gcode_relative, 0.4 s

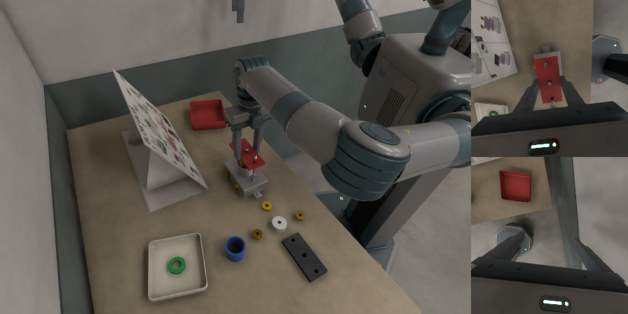R 522 -501 346, 0 0 -100, 0 -100 0, 128. L 574 65 130, 0 0 -100, -94 -34 0, 56. Base. Camera 705 638 694, -12 -70 -71, -99 15 2

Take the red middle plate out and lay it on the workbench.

T1 G91 G1 X-0.3 Y0.0 Z0.1
T2 G91 G1 X13.0 Y17.9 Z77.3 A0.0 B0.0 C0.0 S45.7
